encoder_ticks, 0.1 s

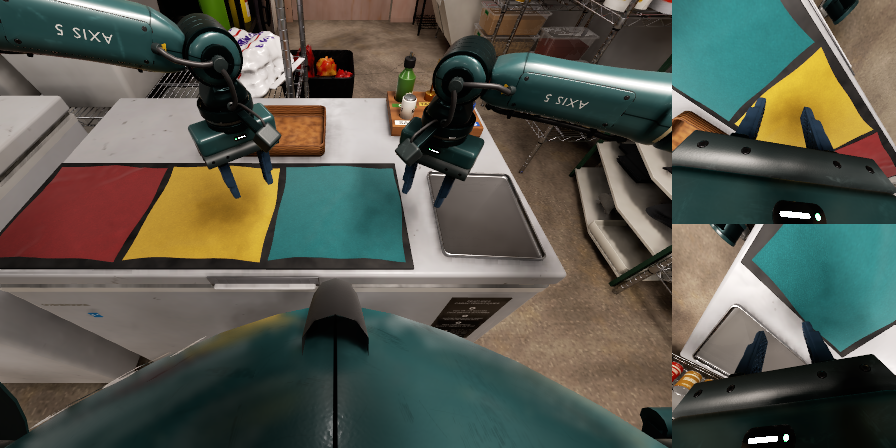R joints 88 39 -90 101 -92 89 96, 462 -156 929, 0 0 -100, 56 83 0, 50. L joints 117 31 -125 100 -69 67 92, 465 145 950, 0 0 -100, -55 83 0, 50. Torso joints 377. Base. Head 0 52. Camera 104 0 1298, 61 0 -79, 0 -100 0
3049,2494,1023,3196,1002,3062,3137,50,3380,2396,626,3187,1260,2813,3094,50,377,0,0,2048,2047,2640

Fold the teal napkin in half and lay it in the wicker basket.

3038,2462,1024,3160,993,3058,3309,50,3367,2357,613,3154,1270,2793,3267,50,377,0,0,2048,2048,2640
